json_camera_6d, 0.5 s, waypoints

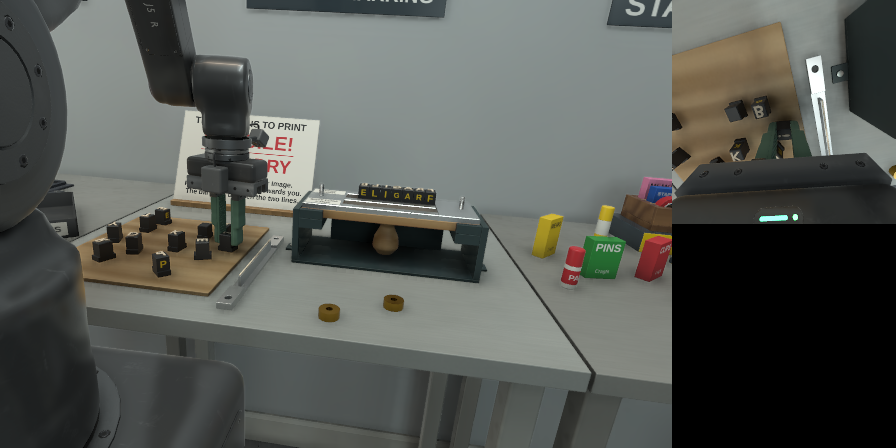R -168 18 650, -6 95 30, 95 14 -26, 18. Base. Camera 251, 6 -95 -31
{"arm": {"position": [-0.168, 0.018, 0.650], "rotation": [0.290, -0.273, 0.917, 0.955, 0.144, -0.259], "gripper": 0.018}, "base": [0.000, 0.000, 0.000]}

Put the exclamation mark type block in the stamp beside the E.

{"arm": {"position": [-0.151, -0.049, 0.632], "rotation": [0.183, -0.285, 0.941, 0.981, 0.114, -0.157], "gripper": 0.011}, "base": [0.000, 0.000, 0.000]}
